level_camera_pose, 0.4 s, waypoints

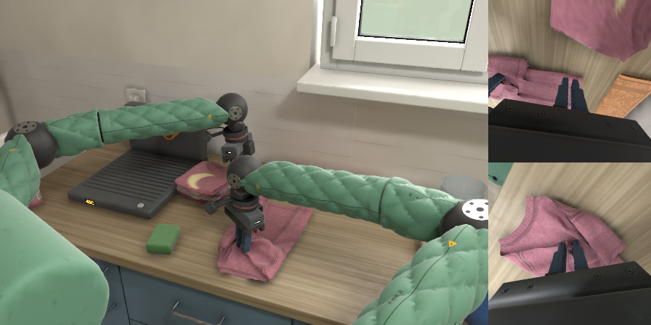R -17 721 908, -5 100 2, -54 -4 84, 14. L -16 648 1120, 12 99 -6, 41 0 91, 7. Camera 744, -1 47 88, 100 2 0
R496680477495600502446496584014 L496662530512599494541500591007

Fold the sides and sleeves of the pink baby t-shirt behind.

R495677478496600502448496585014 L496662530512599494541500591009
